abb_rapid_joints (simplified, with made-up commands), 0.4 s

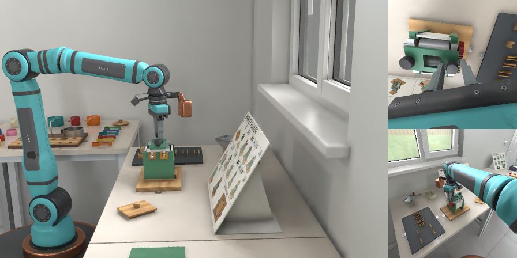R joints -2 -10 109 0 81 -33, 549 13 159, 0 0 -100, -57 82 0, 35. Camera 1094 -1551 586, -25 94 -24, 97 25 -2
MoveAbsJ [-1.6,-10.4,109.2,-0.1,81.0,-33.2], v10, fine, tool0;
g_MoveTo 34.7;

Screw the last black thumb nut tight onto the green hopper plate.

MoveAbsJ [-1.5,-10.3,109.2,-0.1,80.9,-91.3], v10, fine, tool0;
